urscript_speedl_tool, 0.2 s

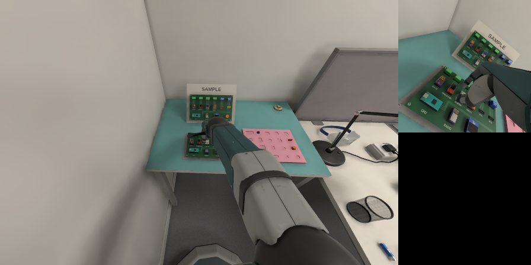R 22 536 420, -14 99 1, 4 0 100, 10, tips 15 29 125, 15 64 126, 6 44 74. Base. Head 83 49. Camera 605, 0 76 65, 100 0 0

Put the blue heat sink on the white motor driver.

speedl(in_tool([0.000, 0.000, 0.000, 0.00, 0.00, 0.00]), a=5)
rq_move(229)
set_thumb([0.000, 0.000, 0.000])
set_index([0.000, 0.000, 0.000])
set_middle([0.000, 0.000, 0.000])
set_base([0.200, 0.000, 0.00])
set_head([0.00, 0.00])
